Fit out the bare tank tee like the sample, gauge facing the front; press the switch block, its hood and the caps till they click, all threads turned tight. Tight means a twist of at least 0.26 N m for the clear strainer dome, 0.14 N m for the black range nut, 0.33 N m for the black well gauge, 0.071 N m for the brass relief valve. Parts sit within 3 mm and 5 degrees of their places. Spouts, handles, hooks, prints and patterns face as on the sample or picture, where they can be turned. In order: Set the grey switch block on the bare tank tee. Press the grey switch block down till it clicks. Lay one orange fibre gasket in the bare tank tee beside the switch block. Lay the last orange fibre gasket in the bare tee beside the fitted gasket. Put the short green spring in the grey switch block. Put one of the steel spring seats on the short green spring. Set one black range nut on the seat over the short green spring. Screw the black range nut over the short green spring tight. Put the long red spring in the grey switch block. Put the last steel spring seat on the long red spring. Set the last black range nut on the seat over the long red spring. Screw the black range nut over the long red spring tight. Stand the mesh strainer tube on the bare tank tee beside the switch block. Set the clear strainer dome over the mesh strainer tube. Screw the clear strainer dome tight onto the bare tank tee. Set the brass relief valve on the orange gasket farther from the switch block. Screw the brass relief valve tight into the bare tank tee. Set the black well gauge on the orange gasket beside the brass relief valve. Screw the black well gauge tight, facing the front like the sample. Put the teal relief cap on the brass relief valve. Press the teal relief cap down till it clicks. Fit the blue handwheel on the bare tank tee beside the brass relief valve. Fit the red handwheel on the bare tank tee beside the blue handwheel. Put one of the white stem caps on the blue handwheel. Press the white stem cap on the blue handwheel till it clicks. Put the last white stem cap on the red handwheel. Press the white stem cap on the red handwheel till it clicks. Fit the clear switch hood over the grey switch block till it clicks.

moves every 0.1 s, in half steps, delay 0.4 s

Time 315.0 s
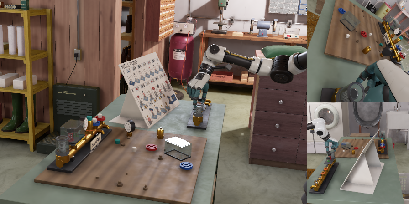C516 R558624670500600501444501417031t515515624i516579626m506544574r490540566l478539560e641580657

hold
hold
R501502498t500505500i499495500
hold
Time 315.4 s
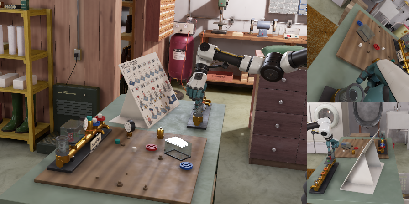C516 R558624669500600500464500407031t515515624i516579626m506544574r490540566l478539560e632578653

R503502497i500495500
R503502497t500504500i500494500
R503502499500502500500t500501500i500494500
R503500499500508500500t501505499i501493499
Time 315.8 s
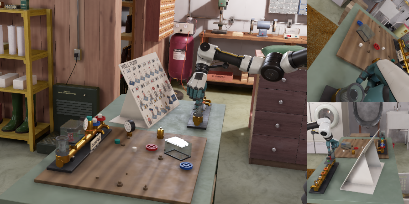C516 R558624669500600500464500407030t515516624i515578626m506544574r490540566l478539560e632578653

R502502501502536501500t502521495i503478494m500500498r500501498l501501498
R502502501502564501500t503535488i505466486m500500497r500500497
R504500500500582500500t504539485i506462483m500500497r500500497l501500497
R505500498500584500500t504539484i504461482m500500497r500500497l500500497
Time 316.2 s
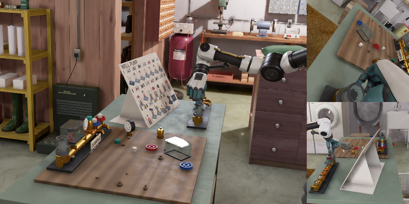C516 R558625669500600500463500407023t515520625i515573626m506544574r490540566l478539560e632578652

R505500498500584500500t508539485m500500497r500500497
R503500499499584502500m500500497r500500497l500500498
R501500496499584502500m500500497r500500497l501501498
R501500496501584503500
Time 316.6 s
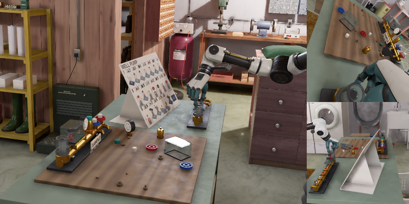C516 R558625669501600501432501427020t512522624i519571626m506544571r490540563l479540557e646581660

R501500496502588501500m500500497r500501497l500501498
R501500496500596500500
R501500496500606500500t508538485m500500497l500500498
R501500498502612501500
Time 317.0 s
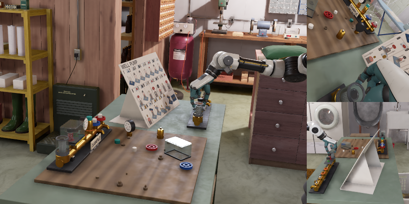C516 R558625669501600500403501476020t513523624i517571625m506544568r490540560l479540554e660582665

R501500498502618501500m500501498r500501499l500501499
R500500496502618501500
R500500496501620498500
R499500497501620498500t506539484i505461483r500501499
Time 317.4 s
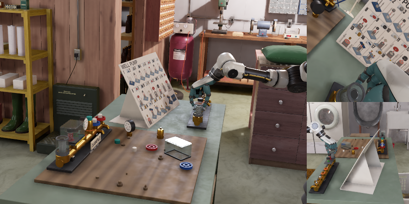C516 R558625670501600499408501539020t514523624i517571625m506544565r490541557l478541552e660593656

R499500497501620498500
R499500497503618499500
R499500497503596499500
R501498498503554499500
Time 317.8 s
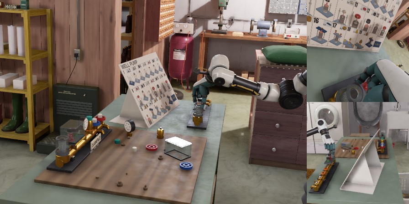C516 R559625669500600499455501589020t516522624i517571625m506545563r490542557l478542551e644603635

R501498498
hold
hold
Rt503523494i504477494
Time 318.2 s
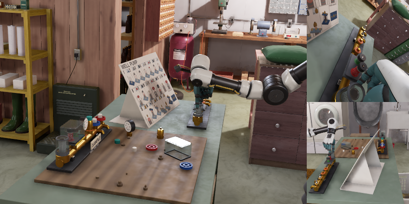C516 R558625669500600499534501594020t516522624i514571625m506545563r490543556l478542551e624594623

R501500498500498500500t500502500i500498500
R501500498500492500500t500498500i500502500
R500500500500480500500t500496500i500503500
R501500498500444500500t500492500i500507500m500499502r500499502l500499501
R501500498500410500500t499493500i501507500m500499506r500499504l501498503
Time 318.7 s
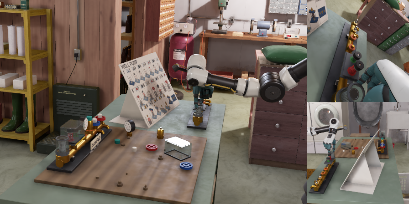C516 R558625669500600500547500588021t516522624i514571625m506545563r490543556l478542551e622592622

R503500497502390501500t499496500i501503500m500498507l501498505
R504498500501386503500t499500500m500499507r500499506l500500504
R503500499500386500500t500502500i500498500m500500506l500499503
R501500498500384500500r500499505l500500502
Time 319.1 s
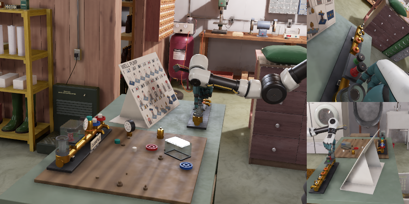C516 R558625669500600499532501595027t516518624i514576626m506544563r490542556l478542551e626595624

R500502496500384500500t500501500r500500502l500500502
R501502496497386501500r500500502l500500502
R501500496497394501500
R501498498497400501500
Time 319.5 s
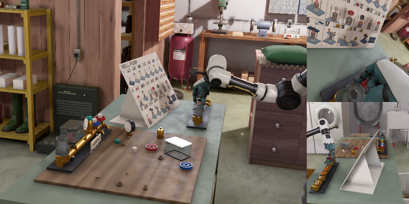C516 R558625670501600500456500590032t515514624i515579626m506543572r490541563l478540556e646603636

R499498497497408501500l501500501
R498500499497414501500
R497500501498418499500
R499500504500418500500
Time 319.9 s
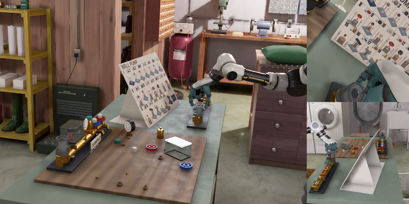C516 R559625669501600501405501532031t515515624i515578626m506543574r490540566l478539559e661592657

R499500502499418502500
R500500500499416502500
R501500498500416500500
R499500497500414500500
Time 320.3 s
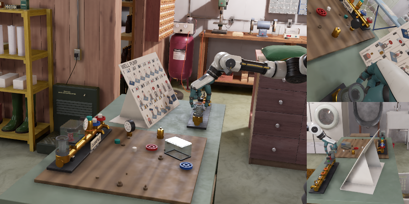C516 R559625669501600500402501478031t515515624i515578626m506543574r490540566l479539560e660582665

R500500494500428500500
R501500492500460500500
hold
R506500500
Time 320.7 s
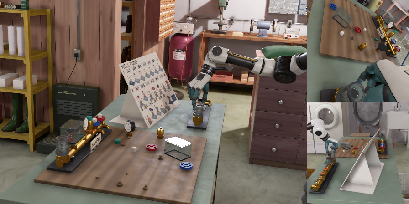C516 R558625670500600500435500424031t515515624i515578626m506543574r490540566l479539560e645581659

hold
Rt500505500i500495500
R503500499i500494500
Rt500505500i500494500
